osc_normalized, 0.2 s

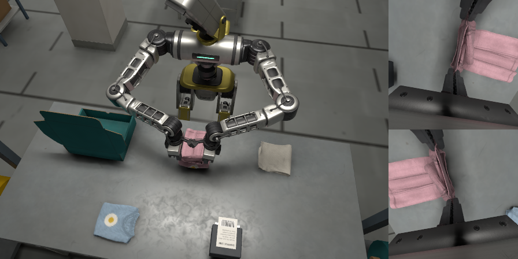R 470 -64 117, 11 10 -99, 99 -1 11, 4. L 468 57 118, 11 -10 -99, -99 0 -11, 3. Base. Camera 1004 83 1207, -53 -8 -84, -15 99 0

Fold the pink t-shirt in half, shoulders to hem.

[-0.114, 0.004, 0.058, -0.001, -0.046, -0.014, 0.91, -0.112, 0.002, 0.056, 0.001, -0.051, 0.006, 1.00, 0.000, 0.000, 0.000]
